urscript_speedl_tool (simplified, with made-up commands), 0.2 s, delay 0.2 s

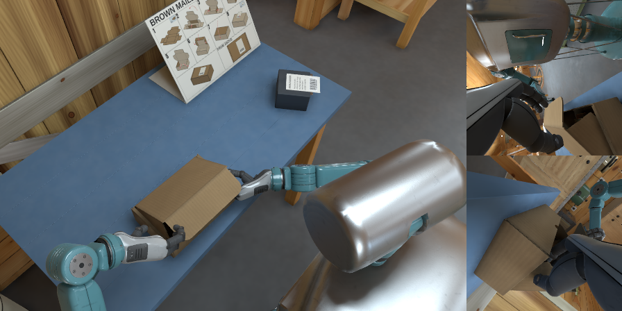R -5 902 562, -82 6 56, -57 0 -82, 0, tips 16 39 123, 23 51 124, 4 53 124. L -138 805 350, 9 66 75, -99 0 13, 56, tips 15 -11 124, 21 -82 125, 4 -82 126. Base. Camera 1823, 3 82 57, 100 -3 0

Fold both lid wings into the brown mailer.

right: speedl(in_tool([0.000, 0.000, 0.000, 0.00, 0.00, 0.00]), a=5)
right: rq_move(255)
right: set_thumb([0.003, 0.007, -0.003])
right: set_index([-0.002, -0.015, -0.007])
right: set_middle([0.000, 0.000, 0.000])
left: speedl(in_tool([-0.089, -0.064, 0.116, 0.34, -0.01, 0.57]), a=5)
left: rq_move(108)
left: set_thumb([0.000, 0.000, 0.000])
left: set_index([0.000, 0.000, 0.000])
left: set_middle([0.000, 0.000, 0.000])
set_base([0.000, 0.000, 0.00])
